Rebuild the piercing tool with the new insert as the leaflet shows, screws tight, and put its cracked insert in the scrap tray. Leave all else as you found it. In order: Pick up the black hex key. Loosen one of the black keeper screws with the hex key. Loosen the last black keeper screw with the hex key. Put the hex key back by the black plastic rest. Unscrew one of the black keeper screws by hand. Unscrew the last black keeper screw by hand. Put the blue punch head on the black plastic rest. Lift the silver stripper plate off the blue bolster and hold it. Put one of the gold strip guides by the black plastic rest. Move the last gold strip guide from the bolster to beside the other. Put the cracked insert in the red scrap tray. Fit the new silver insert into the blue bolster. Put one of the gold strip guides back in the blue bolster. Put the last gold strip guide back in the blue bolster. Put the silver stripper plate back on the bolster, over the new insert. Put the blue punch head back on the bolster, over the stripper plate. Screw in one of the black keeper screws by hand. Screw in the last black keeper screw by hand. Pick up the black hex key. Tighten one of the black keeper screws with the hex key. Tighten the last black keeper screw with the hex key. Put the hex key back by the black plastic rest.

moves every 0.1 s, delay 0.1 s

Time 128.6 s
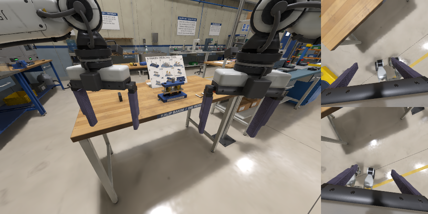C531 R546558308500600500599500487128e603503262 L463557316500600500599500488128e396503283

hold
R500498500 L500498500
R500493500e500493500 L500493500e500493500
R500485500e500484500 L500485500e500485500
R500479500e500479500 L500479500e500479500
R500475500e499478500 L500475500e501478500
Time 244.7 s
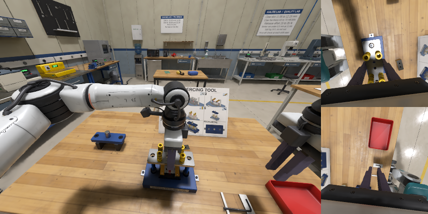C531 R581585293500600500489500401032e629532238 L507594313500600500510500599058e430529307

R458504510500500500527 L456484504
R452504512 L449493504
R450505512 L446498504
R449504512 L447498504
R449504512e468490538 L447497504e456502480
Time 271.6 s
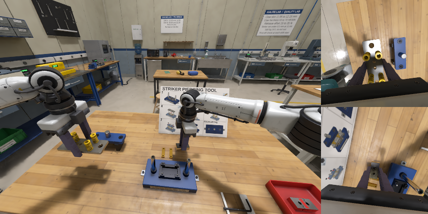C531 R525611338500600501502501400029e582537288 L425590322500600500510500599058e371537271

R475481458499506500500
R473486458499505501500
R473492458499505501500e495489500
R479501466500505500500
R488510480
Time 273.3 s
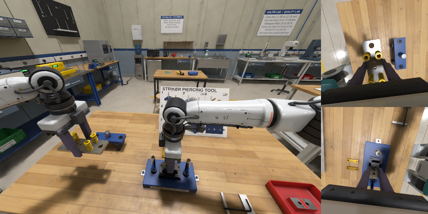C531 R508609313500600501489501401029e580533289 L425590322500600500510500599058e371537271

R500503499
R500503500
R500504500
R500504500
R500504500
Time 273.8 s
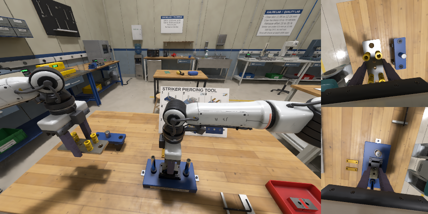C531 R508611313500600501489500401029e579535289 L425590322500600500510500599058e371537271

R500504499
R500504499
R501504499
R501503500
R500503500
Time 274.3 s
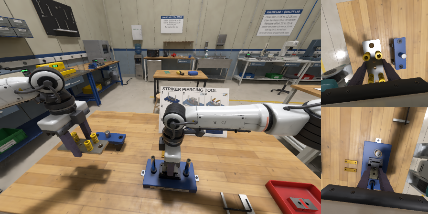C531 R508614313500600501489501401029e579536289 L425590322500600500510500599058e371537271

R500504500
R500503499
hold
hold
hold
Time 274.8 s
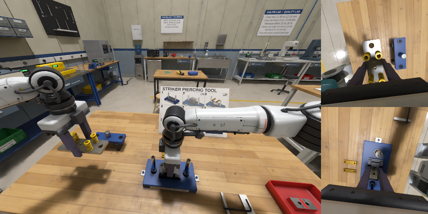C531 R508616313500600501489501401029e579537289 L425590322500600500510500599058e371537271

R500500500500500500540
hold
hold
hold
hold
hold
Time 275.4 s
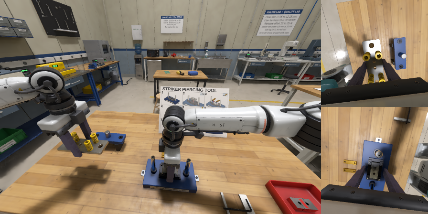C531 R508616313500600501489501401069e579537289 L425590322500600500510500599058e371537271

R501498500
R501485500
R501473503
R502475517
R505485534
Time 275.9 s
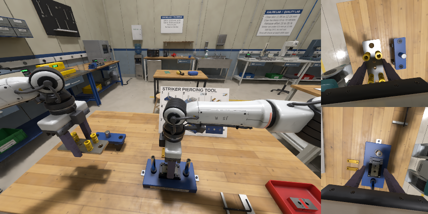C531 R509607317500600501489501401069e579533289 L425590322500600500510500599058e371537272

R506496544
R506505547
R505517542500500500500
R505527533
R503527519
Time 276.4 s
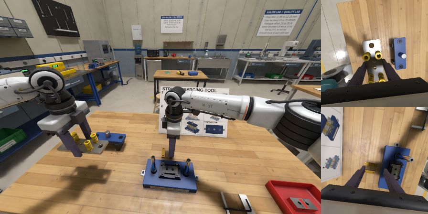C531 R513614340500600499488499401069e571539292 L425590322500600500510500599058e371537271

R501522507
R500513501
R500506500
R500503499
hold
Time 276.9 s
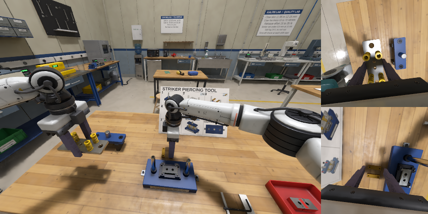C531 R512619340500600500489500401069e569542292 L425590322500600500510500599058e371537271

hold
hold
R501508500
R501516500
R500517500500499499500
R500511500
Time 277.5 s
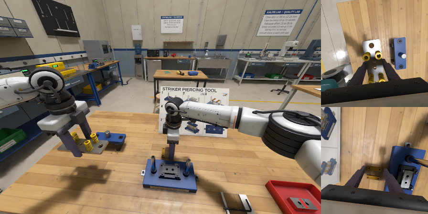C531 R513624340500600500489500401069e569545292 L425590322500600500510500599058e371537271

R500506499
hold
hold
hold
R500499500500500501460
